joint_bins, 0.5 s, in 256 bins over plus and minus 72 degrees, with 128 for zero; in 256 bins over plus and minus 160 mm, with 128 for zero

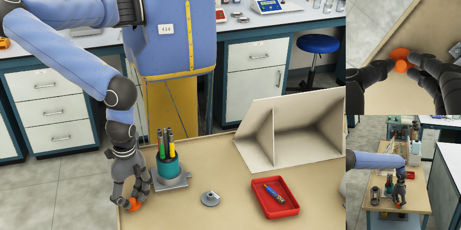R joints 111 40 -124 96 -68 13 18, 811 -314 828, 0 0 -100, -59 81 0, 20, tips 0 -26 177, 15 16 178, -15 17 178. Torso joints 590. Camera 1528 -311 1584, -82 16 -55, 22 97 -6

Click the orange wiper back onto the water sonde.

131 128 129 129 125 130 126 0 128 148 118 128 112 121 128 111 121 128
